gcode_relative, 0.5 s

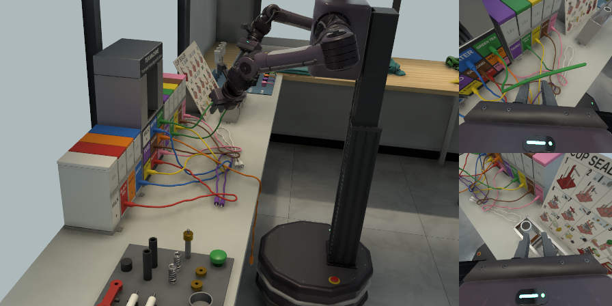R 442 -299 1015, 43 51 -74, 77 -64 0, 24. L 440 266 1003, 44 -51 -74, -77 -64 -1, 24. Base. Camera 185 1865 1620, 11 -89 -44, -99 -15 5

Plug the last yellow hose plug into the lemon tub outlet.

T2 G91 G1 X-9.9 Y-112.0 Z-42.8 A0.5 B1.1 C0.0 S24.3
